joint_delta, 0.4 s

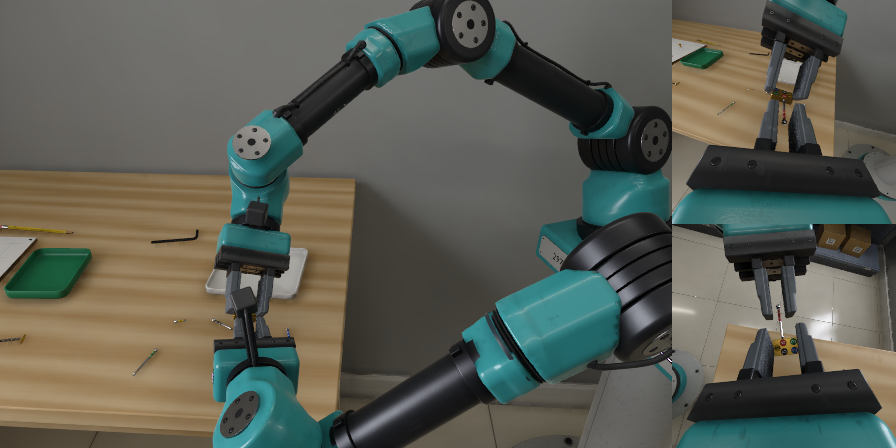R joints -11 56 64 40 42 71, 801 5 162, 29 75 -60, 94 -12 31, 30. L joints 5 68 61 -120 -79 -135, 808 53 153, -7 -98 -17, -98 10 -14, 16. Camera 866 622 664, -25 -81 -52, -95 30 -1

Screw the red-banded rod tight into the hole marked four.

R500500500500500500470 L500500503504500979500
